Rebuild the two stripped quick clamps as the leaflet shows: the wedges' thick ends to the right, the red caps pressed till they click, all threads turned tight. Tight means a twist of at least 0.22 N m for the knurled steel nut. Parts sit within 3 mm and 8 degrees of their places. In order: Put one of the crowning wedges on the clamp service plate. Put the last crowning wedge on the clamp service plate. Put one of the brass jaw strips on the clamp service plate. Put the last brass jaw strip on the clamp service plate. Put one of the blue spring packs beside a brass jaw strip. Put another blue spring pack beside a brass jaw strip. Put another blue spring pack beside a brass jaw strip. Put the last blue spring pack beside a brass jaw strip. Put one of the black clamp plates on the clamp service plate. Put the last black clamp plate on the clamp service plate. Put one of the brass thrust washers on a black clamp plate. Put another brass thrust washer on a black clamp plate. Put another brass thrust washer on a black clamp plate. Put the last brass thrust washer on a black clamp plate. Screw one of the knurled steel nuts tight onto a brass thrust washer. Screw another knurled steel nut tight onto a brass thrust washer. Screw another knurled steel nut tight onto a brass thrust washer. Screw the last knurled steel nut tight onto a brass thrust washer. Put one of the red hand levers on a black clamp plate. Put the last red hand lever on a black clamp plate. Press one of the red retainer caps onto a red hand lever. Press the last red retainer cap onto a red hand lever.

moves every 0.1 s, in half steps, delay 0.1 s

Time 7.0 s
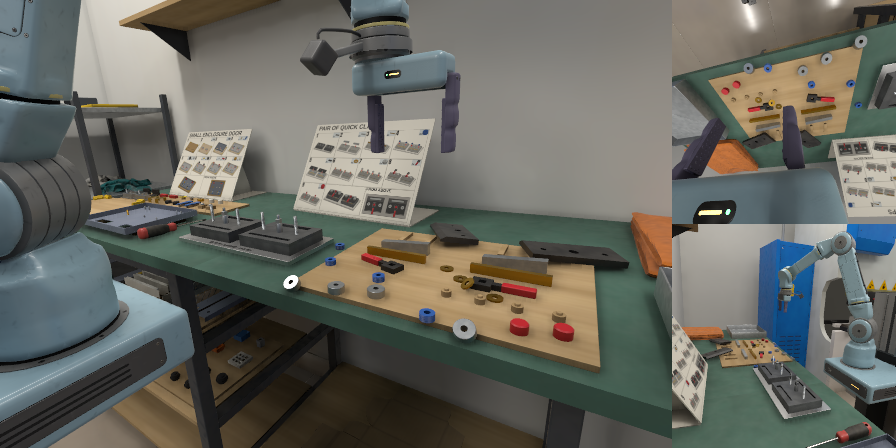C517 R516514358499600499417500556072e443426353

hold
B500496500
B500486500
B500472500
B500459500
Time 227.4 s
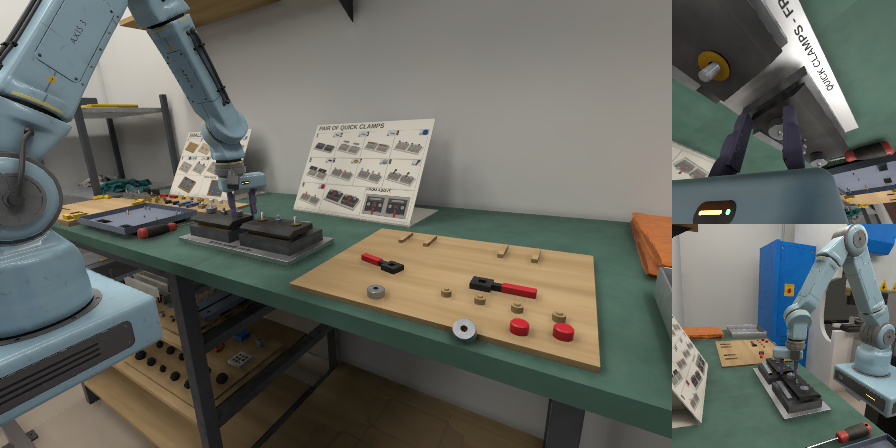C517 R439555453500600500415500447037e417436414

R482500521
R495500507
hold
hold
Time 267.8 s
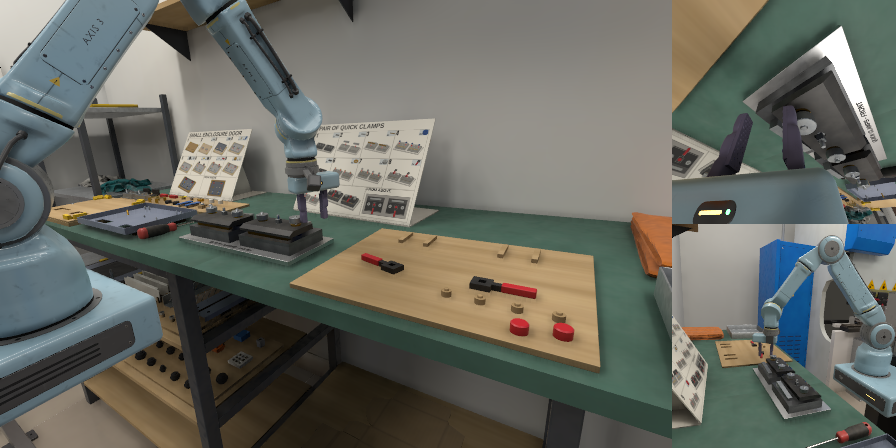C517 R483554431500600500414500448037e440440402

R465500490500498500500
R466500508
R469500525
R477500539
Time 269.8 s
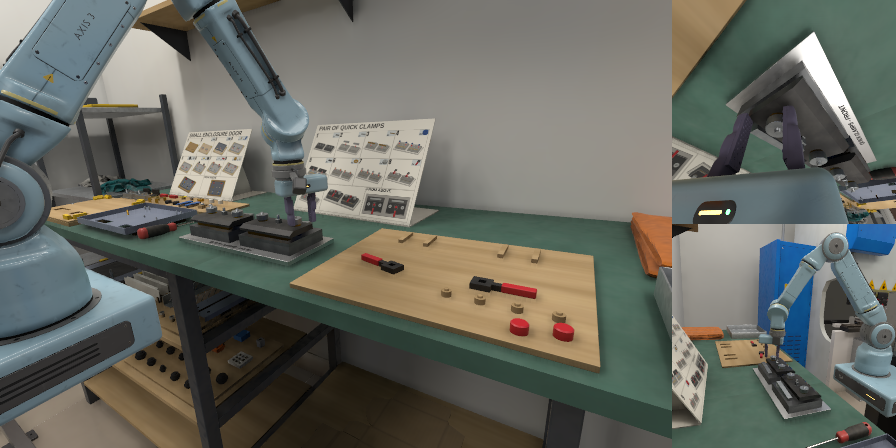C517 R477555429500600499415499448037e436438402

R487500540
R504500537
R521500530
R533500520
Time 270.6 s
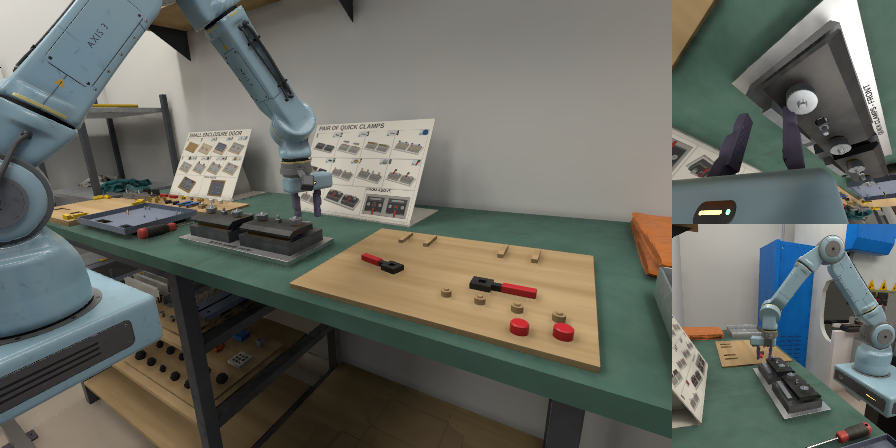C517 R481555438500600500415500448037e438441407

R526500454
R503500458
R479498468
R463500477
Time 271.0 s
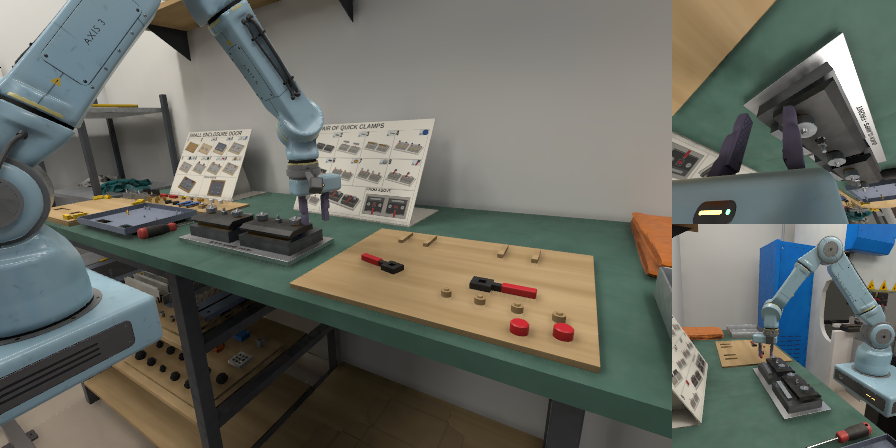C517 R484555430500600500415500448037e441441402

R462500485
R464500508
R469500525
R482500521
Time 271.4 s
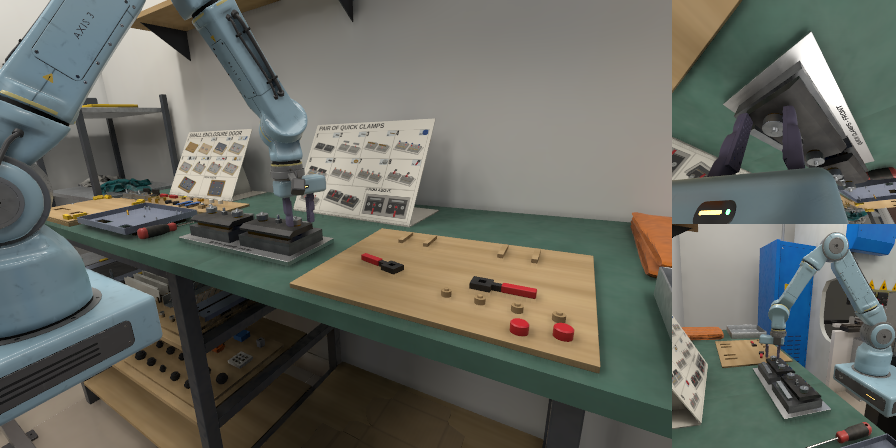C517 R476555429500600500415500447037e436438401

R495500507
hold
hold
R503500494500454500500
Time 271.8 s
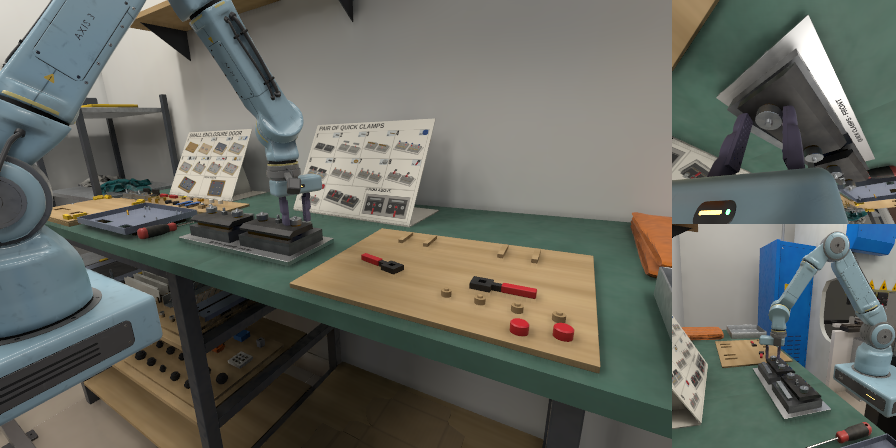C517 R474555431500600500415500447037e435438403

R508500489500408500500
R512500488500390500500e526502470
R513500494500388500500e525504472
R514500500500386500500
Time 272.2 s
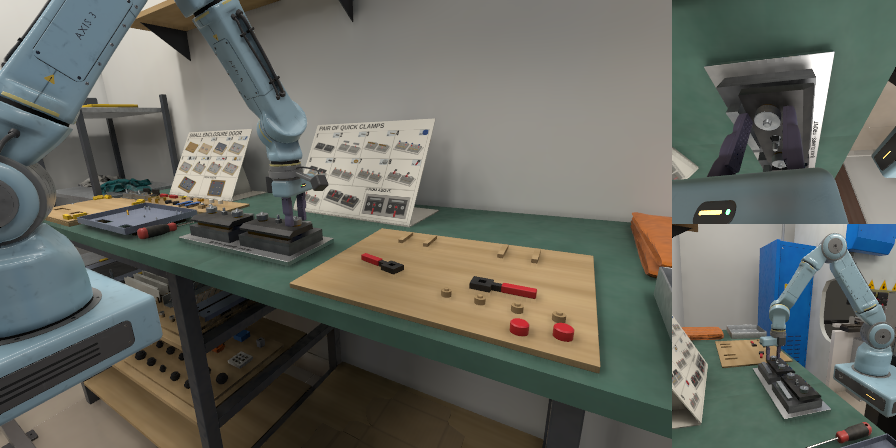C517 R476555429500600500464500407037e439438398

R516500501500398498500
R510500504500436500500
R501500504500478500478
hold
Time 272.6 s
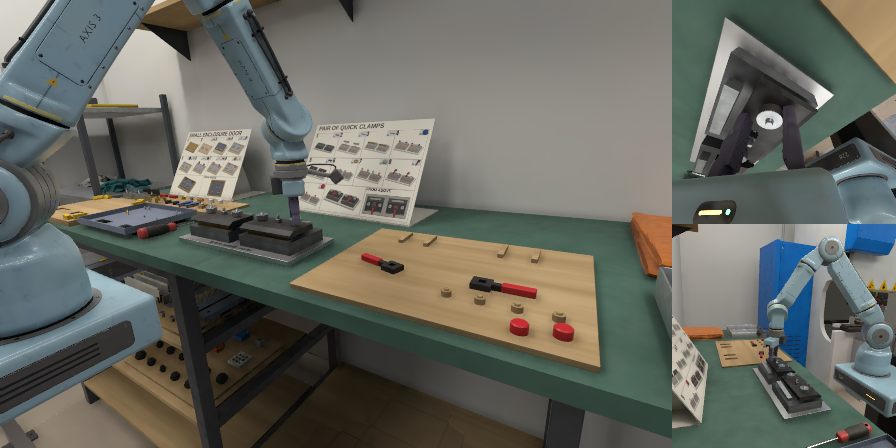C517 R479555430500600500523500403037e444439392

R500500500500500500500
hold
R500500500
hold
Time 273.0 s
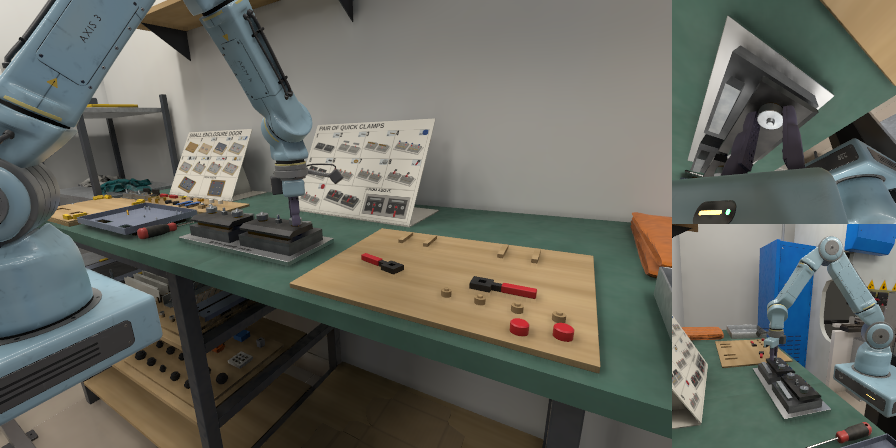C517 R478555430500600500524500403027e444439392

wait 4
R498500500500524500500
R494500499500548500500
R494500499500554500500
R494500501500556500500
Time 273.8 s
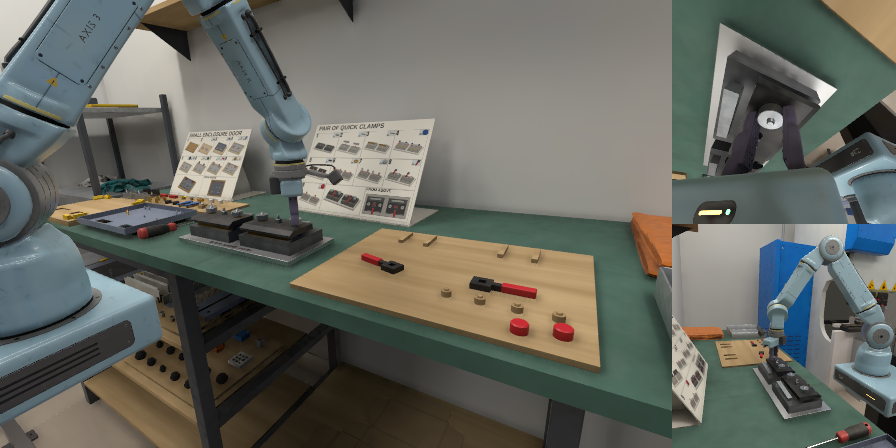C517 R478555430500600500507500400027e443439394

R494500501500556500500
R494500501500556500500
R496500501500554500500
R495500503500554500500
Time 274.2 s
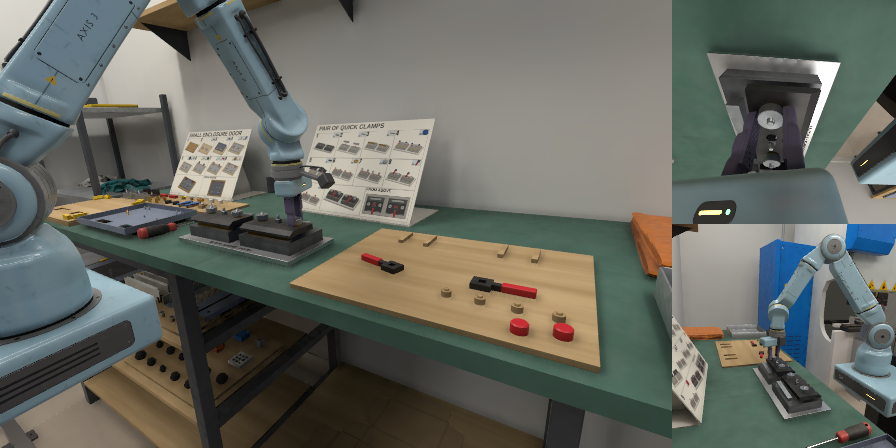C517 R476555430500600499465500406027e440438397

R495500503502556500500
R495500503502556500500
R497500504500554500500
R497500504500554500500
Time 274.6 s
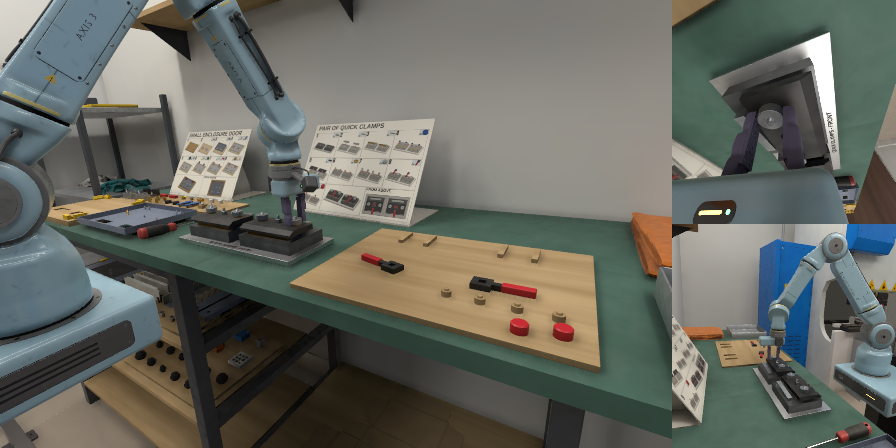C517 R475555431500600500430500428027e437438400

R497500506500556500500
R497500506500554500500
R499500504500540500500
R500500500500496500500
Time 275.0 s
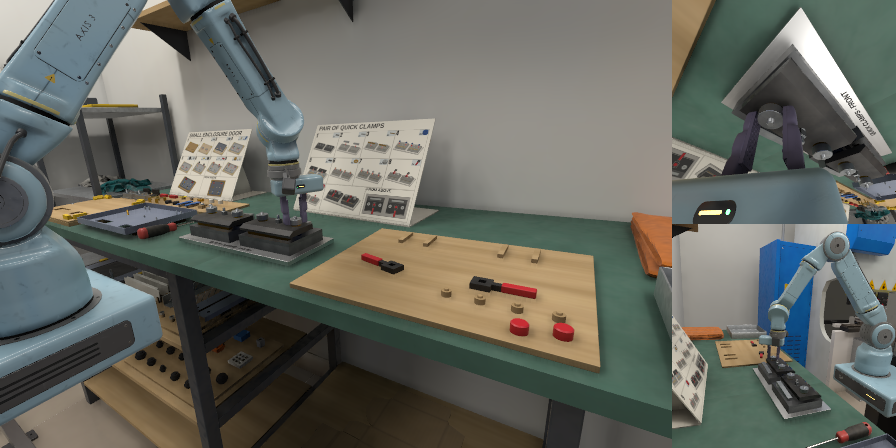C517 R475555432500600500408500462027e434438404

hold
R500500500
hold
hold
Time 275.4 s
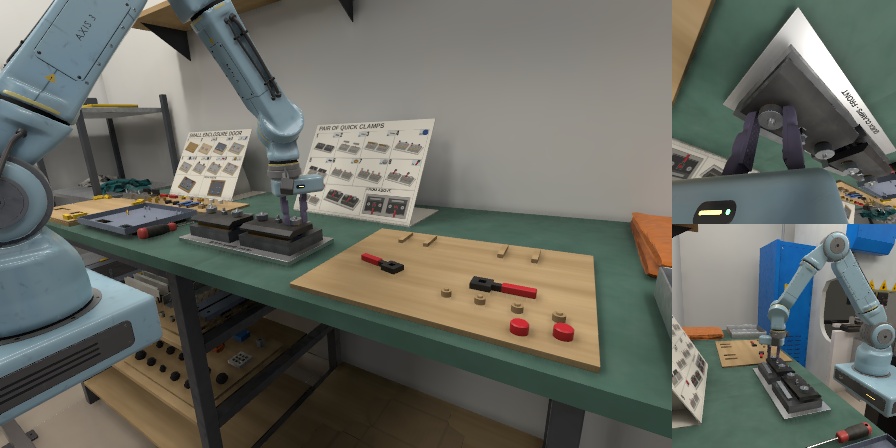C517 R475555431500600500408500461026e435438404

R500500502500512500500
R499500504500524500500
R500500502500520500500
hold
